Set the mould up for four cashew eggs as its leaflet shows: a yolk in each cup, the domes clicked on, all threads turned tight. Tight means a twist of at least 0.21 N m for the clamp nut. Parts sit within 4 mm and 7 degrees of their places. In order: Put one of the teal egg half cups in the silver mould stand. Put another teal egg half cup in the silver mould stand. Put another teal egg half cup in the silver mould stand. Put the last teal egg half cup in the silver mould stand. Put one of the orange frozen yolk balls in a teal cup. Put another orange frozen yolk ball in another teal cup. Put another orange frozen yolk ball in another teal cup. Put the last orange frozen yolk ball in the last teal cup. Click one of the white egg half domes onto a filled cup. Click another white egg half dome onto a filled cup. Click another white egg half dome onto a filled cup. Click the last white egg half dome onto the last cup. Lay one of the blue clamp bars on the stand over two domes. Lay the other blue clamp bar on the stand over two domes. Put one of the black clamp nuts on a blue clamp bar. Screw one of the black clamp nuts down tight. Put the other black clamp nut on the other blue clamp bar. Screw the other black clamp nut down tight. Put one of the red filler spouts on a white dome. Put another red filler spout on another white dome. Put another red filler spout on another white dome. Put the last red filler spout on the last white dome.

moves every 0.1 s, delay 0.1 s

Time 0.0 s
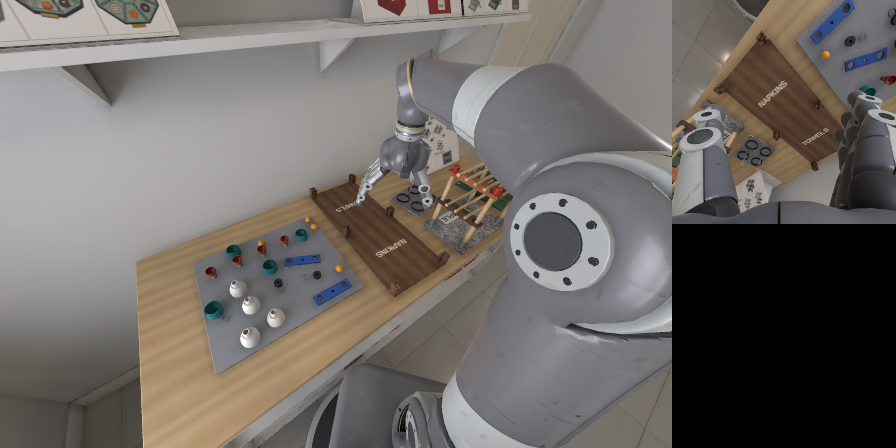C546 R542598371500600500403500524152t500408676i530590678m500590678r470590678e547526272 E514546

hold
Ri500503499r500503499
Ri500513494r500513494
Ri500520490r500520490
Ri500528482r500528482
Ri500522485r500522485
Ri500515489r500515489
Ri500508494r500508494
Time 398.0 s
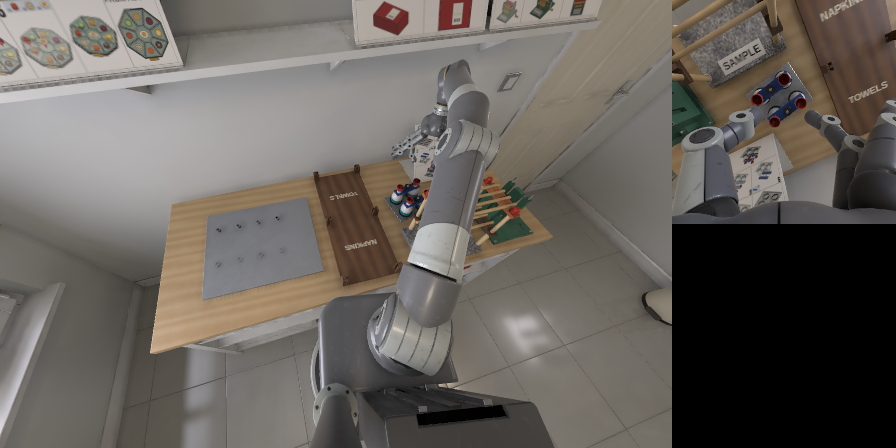C557 R592654428493597476403499525055t500460676i530623658m500538678r470625657e571579349 E495557

done
